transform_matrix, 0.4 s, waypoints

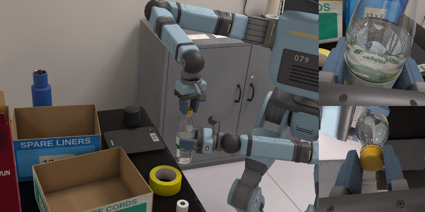R 559 -355 261, -1 1 -100, 80 -61 -1, 30. L 561 -363 136, 38 -93 1, -93 -38 1, 57. Camera 1768 85 966, -80 -36 -48, -45 89 6
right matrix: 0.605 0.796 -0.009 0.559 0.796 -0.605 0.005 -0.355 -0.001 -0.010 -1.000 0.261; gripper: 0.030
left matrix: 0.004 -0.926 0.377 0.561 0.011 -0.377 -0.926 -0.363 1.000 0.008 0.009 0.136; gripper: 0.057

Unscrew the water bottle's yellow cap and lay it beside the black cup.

right matrix: -0.206 0.979 0.004 0.559 0.979 0.206 0.000 -0.355 0.000 0.004 -1.000 0.263; gripper: 0.021
left matrix: -0.002 -0.927 0.374 0.560 0.000 -0.374 -0.927 -0.364 1.000 -0.002 0.001 0.137; gripper: 0.054
